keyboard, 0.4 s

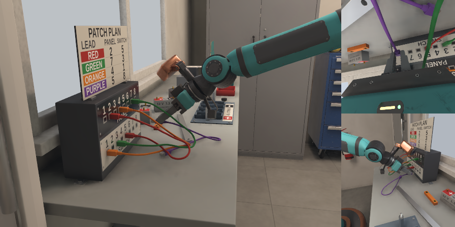R -32 268 890, -75 65 16, -21 0 -98, 14. Camera 349, -1 27 96, 100 2 0

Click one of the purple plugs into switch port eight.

> a20 f8 s1 x14
